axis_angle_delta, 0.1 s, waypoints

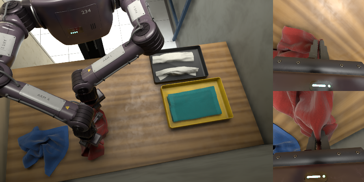R 580 -123 96, 13 -10 -99, 70 72 2, 10. L 418 -58 87, -1 0 -100, -40 91 1, 4. Base. Camera 701 29 1012, -30 14 -94, 32 95 3

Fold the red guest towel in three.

right position: 0.0 0.0 -1.0; rotation: 0.20 0.76 0.61 0.5; gripper: 0.5
left position: 0.1 -0.2 -0.8; rotation: -0.10 0.02 0.99 0.5; gripper: 0.0
base: 0.0 0.1 0.0
